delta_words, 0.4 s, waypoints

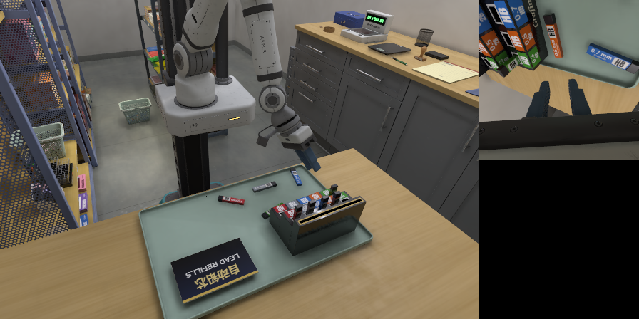R 218 513 646, 55 78 -29, -31 51 80, 26. Base. Camera 1460, 1 61 79, 100 -2 0

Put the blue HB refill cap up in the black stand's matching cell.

R left 9 down 6 away 16 tipnear 9 ccw 20 tipleft 15 B500500500
